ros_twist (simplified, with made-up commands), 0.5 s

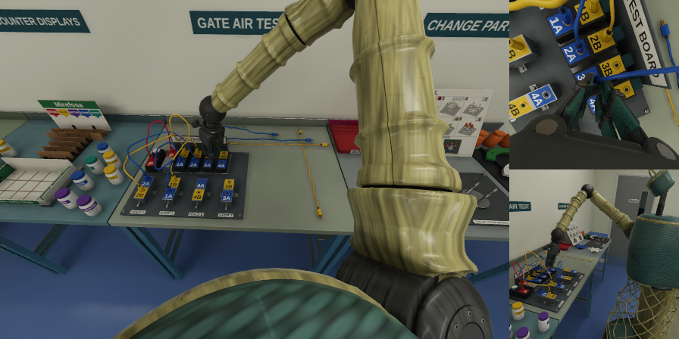R 754 -201 108, 25 9 -96, 29 -96 -1, 15. Base. Head -30 46. Camera 120 -40 670, 60 -35 -72, -50 -87 0

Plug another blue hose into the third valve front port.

twist: {linear: {x: 0.004, y: 0.006, z: -0.004}, angular: {x: 0.01, y: -0.03, z: 0.01}}
gripper: {position: 0.000}
cmd_vel: {linear: {x: 0.000, y: 0.000}, angular: {z: 0.000}}
head: {pan: 0.00, tilt: 0.00}
